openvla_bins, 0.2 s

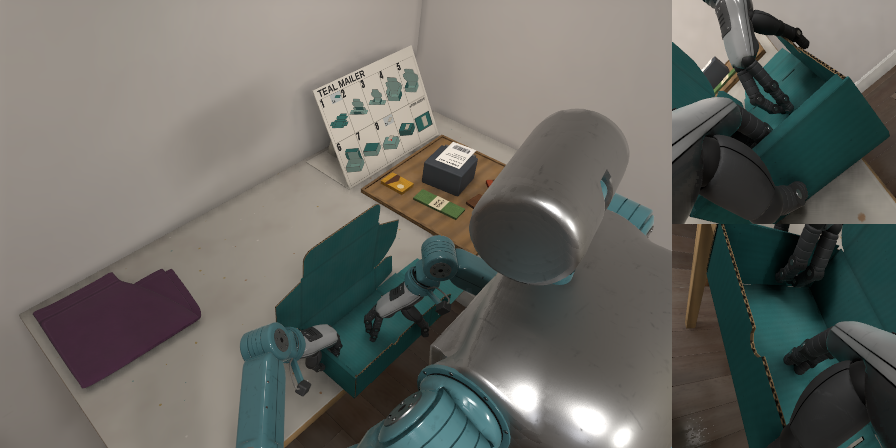R 137 238 1173, 21 78 58, -97 9 22, 96, tips 16 -8 122, 21 106 124, 4 106 125. L -23 286 1121, 9 67 74, -67 59 -45, 12, tips 16 -36 122, 21 -62 124, 4 -64 124. Base. Camera 1818, 0 -74 -67

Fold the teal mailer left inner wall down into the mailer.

128 128 128 128 128 128 254 128 128 128 128 128 128 128 128 128 127 129 126 129 130 128 0 128 127 128 128 130 128 128 130 128 128 128 128
